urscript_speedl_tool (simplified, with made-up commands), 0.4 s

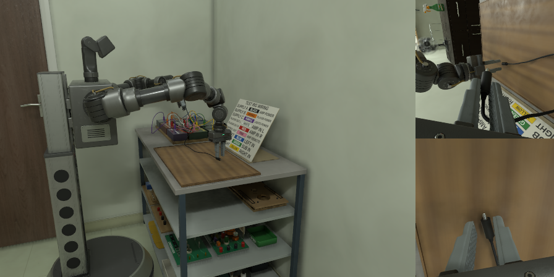R 59 459 1428, 0 100 0, -83 0 -56, 22. L -135 258 1686, 31 43 -85, 12 87 48, 12. Base. Camera 501, 0 26 97, 100 0 0

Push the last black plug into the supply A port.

right: speedl(in_tool([0.002, 0.000, 0.041, 0.00, 0.00, 0.01]), a=5)
right: rq_move(204)
left: speedl(in_tool([0.000, 0.000, 0.000, 0.00, 0.00, 0.00]), a=5)
left: rq_move(255)
set_base([0.000, 0.000, 0.000])
